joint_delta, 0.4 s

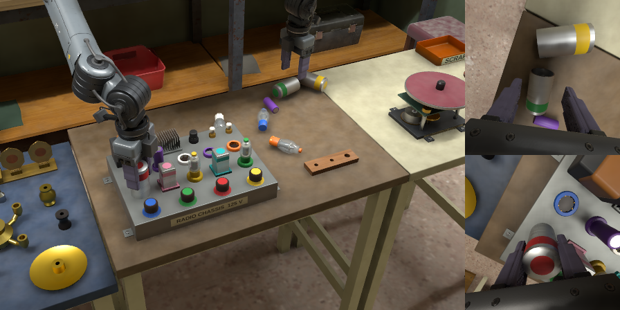R joints -19 16 -5 94 -40 -68 3, 270 -268 102, -1 0 -100, -71 70 0, 44. L joints -11 59 -90 101 15 -42 4, -35 297 77, 0 0 -100, 97 25 0, 61. Torso joints 725. Base. Camera 1132 -442 880, -70 32 -64, 41 91 2

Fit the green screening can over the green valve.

R506512475479530522495490 L514474488449489521528500 B500500500
